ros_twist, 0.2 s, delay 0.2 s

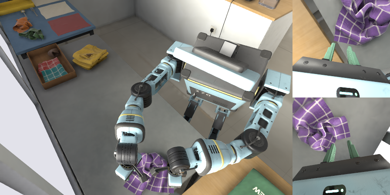R 697 -175 103, 0 -1 -100, 100 -9 0, 38. L 627 -7 92, 1 0 -100, -90 -44 -1, 38. Base. Camera 918 30 954, -57 -32 -76, -49 87 0

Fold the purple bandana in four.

right_twist: {linear: {x: 0.009, y: 0.003, z: -0.001}, angular: {x: 0.02, y: 0.00, z: 0.06}}
right_gripper: {position: 0.038}
left_twist: {linear: {x: -0.003, y: 0.002, z: -0.003}, angular: {x: -0.01, y: 0.00, z: 0.02}}
left_gripper: {position: 0.038}
cmd_vel: {linear: {x: 0.000, y: 0.000}, angular: {z: 0.00}}
